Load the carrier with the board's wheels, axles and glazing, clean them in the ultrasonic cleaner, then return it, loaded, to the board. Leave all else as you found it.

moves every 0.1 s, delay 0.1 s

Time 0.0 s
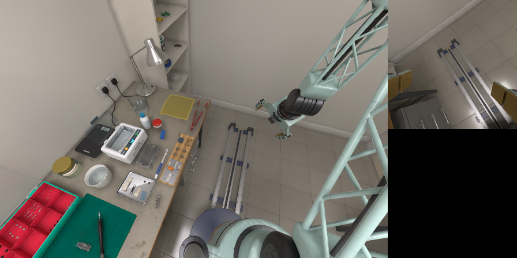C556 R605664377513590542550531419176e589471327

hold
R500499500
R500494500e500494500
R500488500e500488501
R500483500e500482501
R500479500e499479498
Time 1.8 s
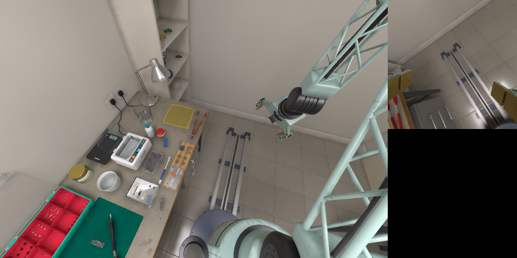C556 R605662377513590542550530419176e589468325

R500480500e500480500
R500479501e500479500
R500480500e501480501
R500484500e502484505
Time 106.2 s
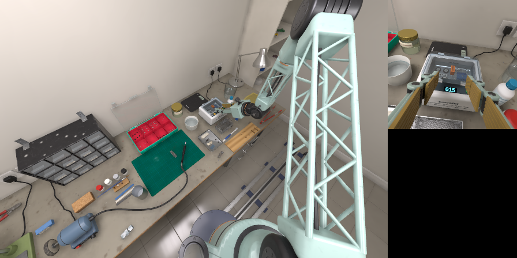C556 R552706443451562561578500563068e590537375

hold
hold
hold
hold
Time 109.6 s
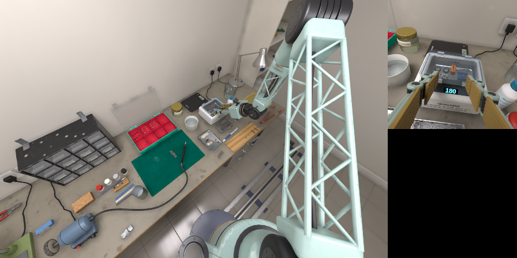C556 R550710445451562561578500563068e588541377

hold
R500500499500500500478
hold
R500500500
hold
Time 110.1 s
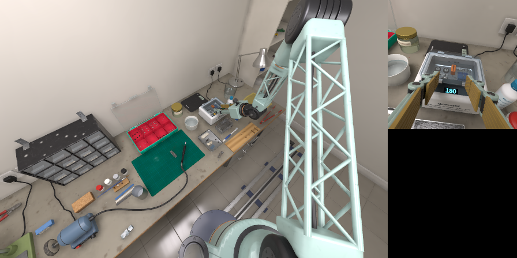C556 R550710445451562561578500563060e588541377

hold
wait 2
R499496501500501500495
R499492501499501499500
R498485503498500498500
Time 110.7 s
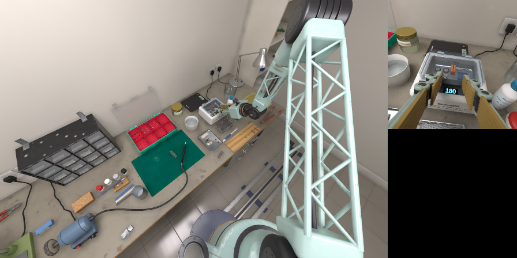C556 R550709445451562561578500563049e588540376

R496480505498500498500
R493474508498500498504
R491471511498500498500
R488471514497500497500
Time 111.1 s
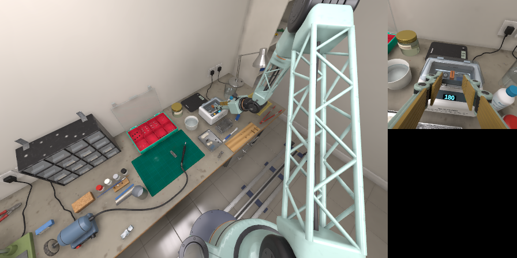C556 R548699448453566558578500562049e582526372

R486473517497500497500
R483475520497500497500
R482477522497500497500
R481481524496500496500
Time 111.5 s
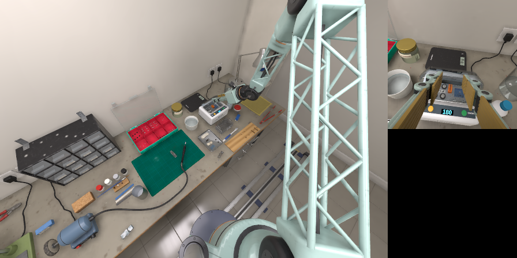C556 R542688456456572554578501563049e572516369

R479484525496500496500
R478488526497501496500
R478491526498501497500
R479495526499500498500
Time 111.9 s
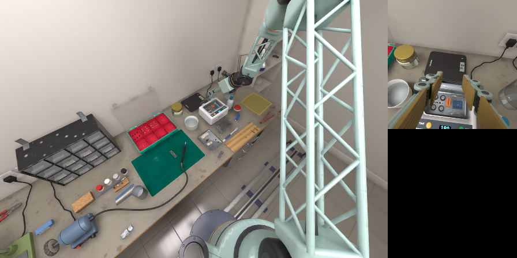C556 R534682467461578548578500562049e561513368

R480498524499500499500
R484499519500500499500
R487500515500500499500
R491500511
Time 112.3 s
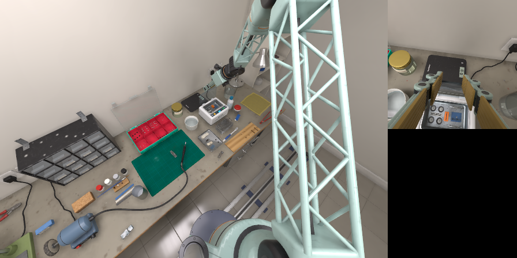C556 R526681476464582544578500563049e554516370

R493500508
R496498504
R499497501500500500500
hold
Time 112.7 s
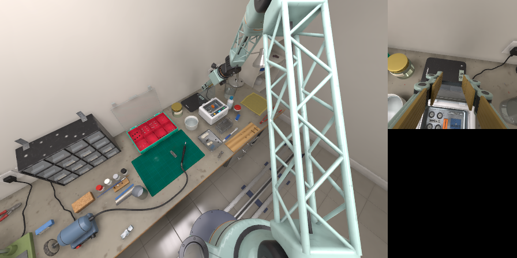C556 R524682478464582545578500562049e553517371

hold
R499499501501500501512
hold
hold
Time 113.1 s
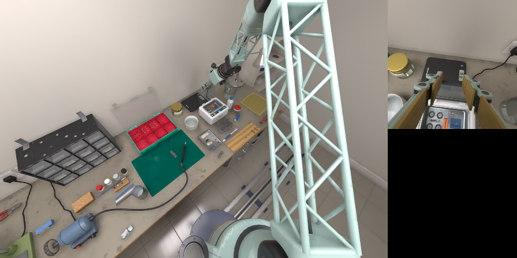C556 R524682479464582545578500562049e553518371

R500499500
hold
hold
R501500499
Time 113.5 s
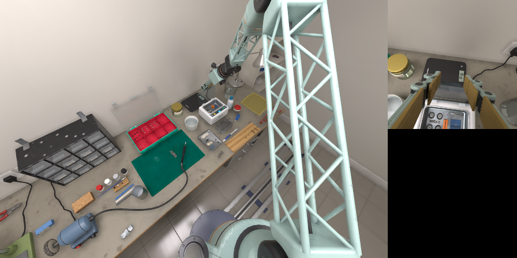C556 R524682479464582545578500562062e553518371

R501496498
R503492496
R509492489
R515496481500500500473
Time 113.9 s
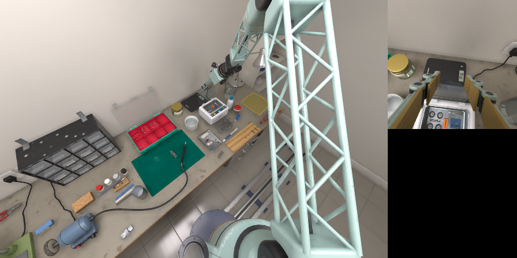C556 R524680478464582545578500562062e554516370

R521505474
R524515471
R520529475501499501500
R515539480501499502500
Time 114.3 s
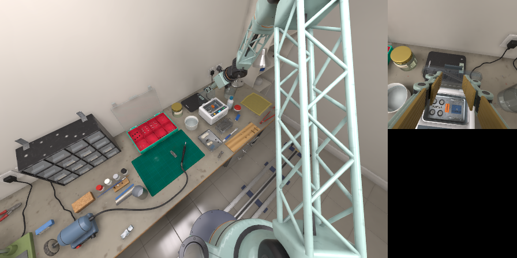C556 R533682468464581546578499562044e559512368

R512545484501500502500
R511542486501500502500
R508536489501500501500
R505530494
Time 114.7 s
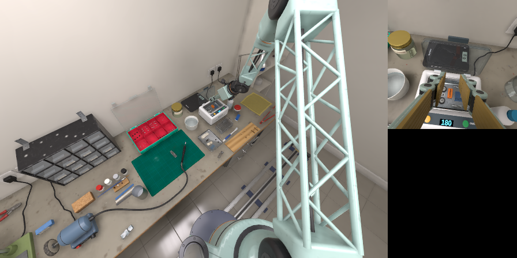C556 R538699460462579547578500563035e566524374

R501521498
R500513499
R500506499
hold
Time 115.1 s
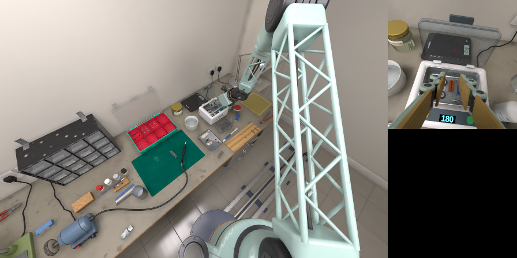C556 R540710459461579548578500563035e568533377

R500500500
hold
hold
R500503500
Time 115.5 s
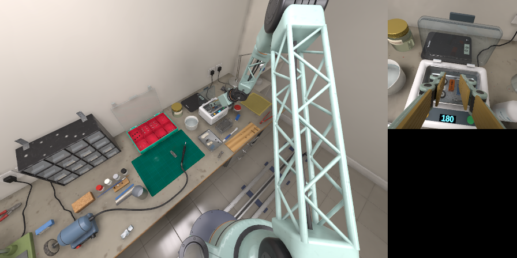C556 R540710459462579548578500563035e568533377

R500507500
R500513501
R500515501
R500513502501500500500
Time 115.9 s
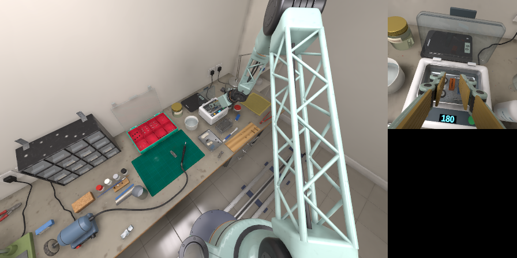C556 R540713459462579547578500563035e568535378

R500509501
R500505500
hold
hold
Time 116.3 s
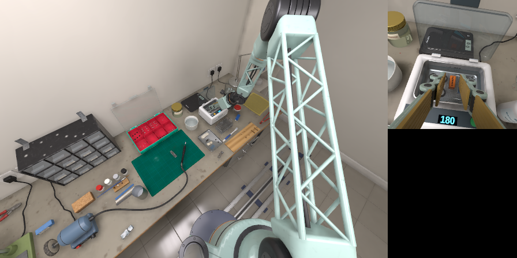C556 R540718459461579548578500563034e568539380

R500499500500500500465
hold
hold
hold
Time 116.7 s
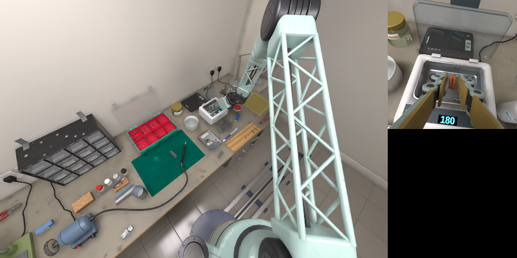C556 R540717459461579548578500563020e568539380

hold
hold
hold
R500497500
R500492500
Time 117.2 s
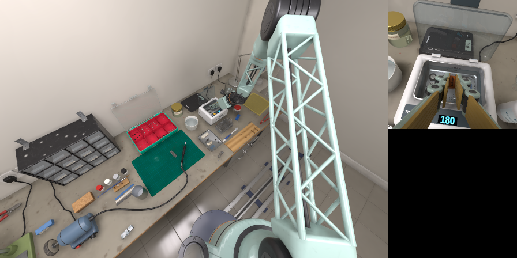C556 R540717459461579548578500563013e568539380

R500487500
R500485500
R500484500
R500483500
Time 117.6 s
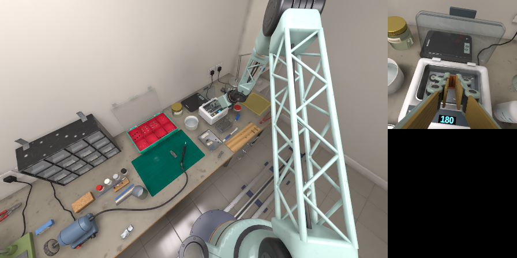C556 R540712459462579548578500563013e568535378

R500483500
R500484500
R500484500
R500484500
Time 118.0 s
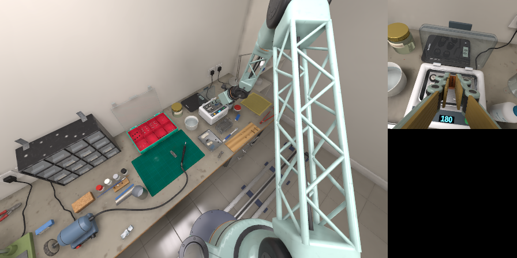C556 R540705459462579548578500563013e568529376

R500487500
R500490500
R500494500
hold
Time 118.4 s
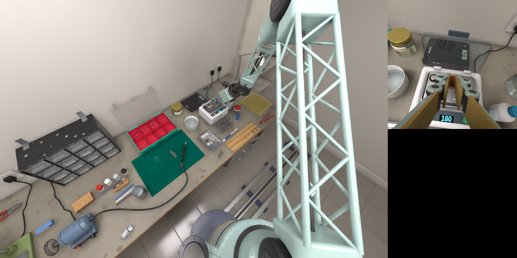C556 R540699459462579548578500563013e567524373

hold
hold
hold
R503500495
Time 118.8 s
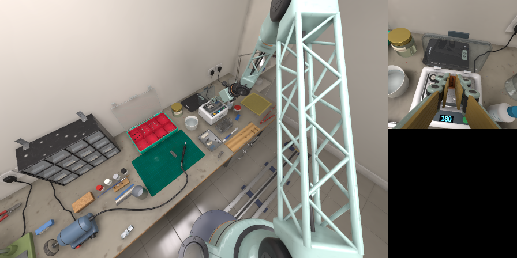C556 R540699459461579548578500563013e567524373

R506500489
R511499481
R515500474
R519501466
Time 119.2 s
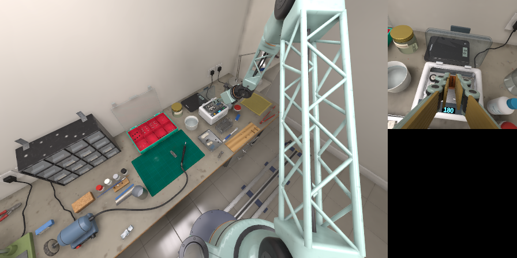C556 R543699453462579549578499563013e570522372

R522501461
R523501459
R523501459
R523501459
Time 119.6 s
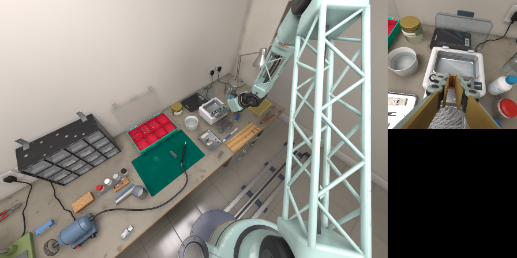C556 R554700434462578549578499562013e581518368

R523501459
R523501459
R523501459
R523501459
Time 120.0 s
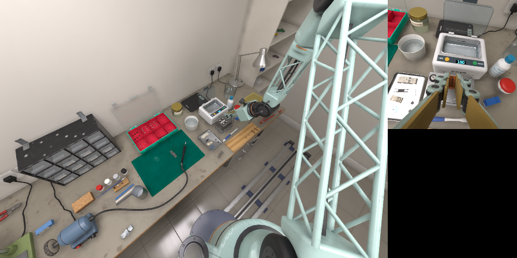C556 R563700418462578549578499562013e590517365

R523502459
R523504460
R522508462
R519515467
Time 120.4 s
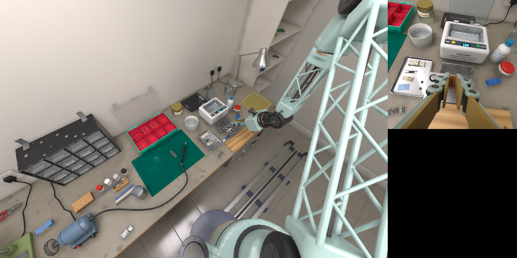C556 R573701400462578549578499562013e604517361

R516523472
R512529478
R509531484
R506531489
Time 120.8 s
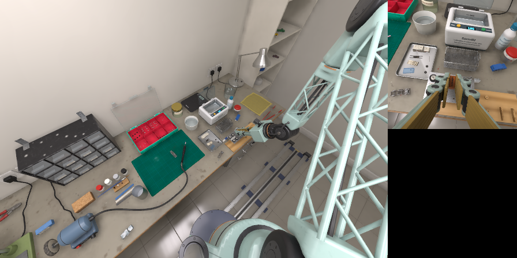C556 R579712389461578549578500563013e617526360

R504529492
R503522494
R502514496
hold
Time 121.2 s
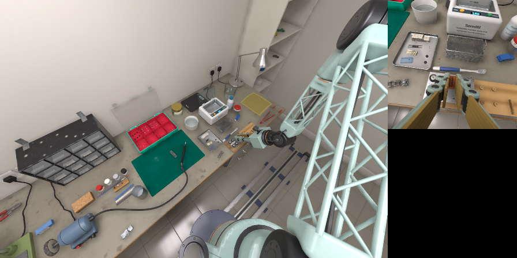C556 R581723386461578548578500563013e624540363

hold
R500500500
hold
hold
